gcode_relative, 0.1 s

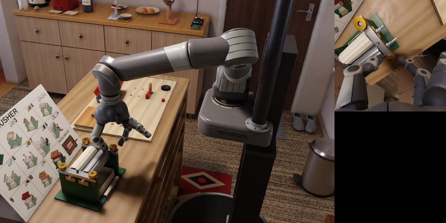R 429 364 148, 0 0 -100, -68 -73 0, 38, tips 0 -32 176, 30 125 156, 0 29 178, -30 125 157. Base. Camera 36 1229 877, 19 -82 -53, -97 -25 4

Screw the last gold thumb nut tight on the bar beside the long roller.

G91 G1 X0.4 Y0.5 Z-0.3 A0.0 B0.0 C11.4 S37.5
